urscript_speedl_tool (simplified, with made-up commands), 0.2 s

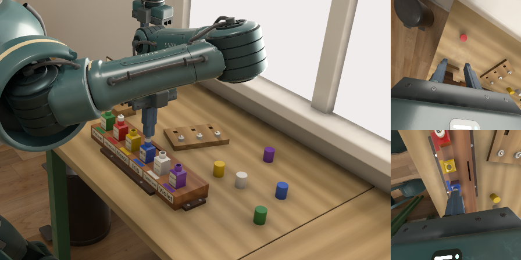R -61 585 1030, -1 100 1, 78 0 62, 0. L -85 533 1421, 0 100 0, 78 0 -62, 40. Base. Camera 699, 4 49 87, 100 -7 0

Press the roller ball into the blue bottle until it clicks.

right: speedl(in_tool([-0.002, -0.003, 0.057, 0.00, 0.00, 0.00]), a=5)
right: rq_move(255)
left: speedl(in_tool([0.000, 0.000, 0.000, 0.00, 0.00, 0.00]), a=5)
left: rq_move(162)
set_base([0.000, 0.000, 0.00])
